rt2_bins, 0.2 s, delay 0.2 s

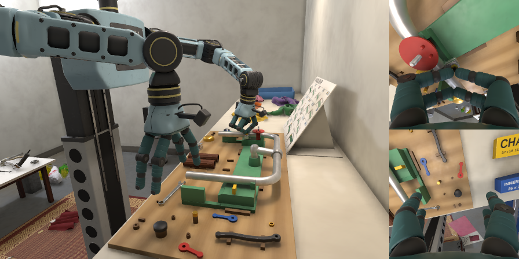R 397 -376 164, -1 0 -100, -26 -96 0, 112, tips 19 -66 131, 19 66 131, -19 66 131, -19 -66 131. L 468 182 76, -17 10 -98, -54 -84 0, 0, tips 19 8 109, 19 -8 109, -19 -7 108, -19 6 108. Base. Camera 585 -776 364, -31 91 -26, 95 30 -6

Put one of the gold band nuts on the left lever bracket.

0 128 128 128 128 128 128 0 128 128 128 128 128 128 128 128 128 128 128 128 127 123 127 129 123 197 239 128 129 128 128 127 128 128 127 128 128 129 128 128 128 128
